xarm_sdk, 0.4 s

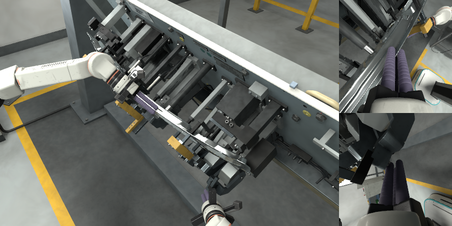R 782 -67 903, 48 69 -54, 56 -71 -42, 7. L 744 208 1157, 41 -69 -59, -69 -66 29, 9. Camera 362 -378 1800, 45 57 -69, 79 -61 0
right.set_servo_cartesian([782.3, -66.8, 902.7, -142.5, -47.0, 8.9])
right.set_gripper_position(54)
left.set_servo_cartesian([743.8, 207.7, 1156.7, 153.8, -49.0, -26.0])
left.set_gripper_position(67)

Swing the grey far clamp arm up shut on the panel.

right.set_servo_cartesian([804.5, -65.4, 964.0, -140.8, -42.9, 3.1])
right.set_gripper_position(3)
left.set_servo_cartesian([743.8, 207.3, 1157.4, 154.2, -49.1, -26.7])
left.set_gripper_position(2)
